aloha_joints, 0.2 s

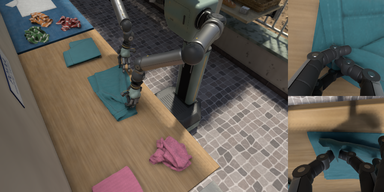R joints 99 39 -120 124 -62 -29 81, 490 -175 886, 37 0 -93, 0 100 0, 1, tips 0 -10 145, 23 81 144, 0 8 146, -23 78 145. L joints 100 30 -122 92 -54 -8 -119, 630 183 886, 30 0 -95, -1 -100 0, 0, tips 0 6 140, 23 16 138, 0 -9 149, -23 15 139. Torso joints 758. Base. Camera 985 872 1898, -35 -53 -77, -83 56 -1
[1.738, 0.525, -2.124, 1.613, -0.948, -0.146, -2.072, 0.00, 0.000, 0.006, 0.140, 0.023, 0.016, 0.138, 0.000, -0.009, 0.149, -0.023, 0.015, 0.139, 1.720, 0.676, -2.097, 2.160, -1.080, -0.511, 1.408, 0.01, 0.000, -0.010, 0.145, 0.023, 0.081, 0.144, 0.000, 0.008, 0.146, -0.023, 0.078, 0.145, 0.758, 0.000, 0.000, 0.000]

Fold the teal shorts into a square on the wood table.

[1.731, 0.508, -2.122, 1.563, -0.942, -0.126, -2.095, 0.00, 0.000, -0.012, 0.128, 0.023, 0.016, 0.138, 0.000, 0.016, 0.136, -0.023, 0.016, 0.138, 1.718, 0.674, -2.090, 2.127, -1.072, -0.495, 1.378, 0.00, 0.000, 0.021, 0.124, 0.023, 0.081, 0.144, 0.000, -0.036, 0.112, -0.023, 0.077, 0.145, 0.758, -0.011, 0.000, 0.000]
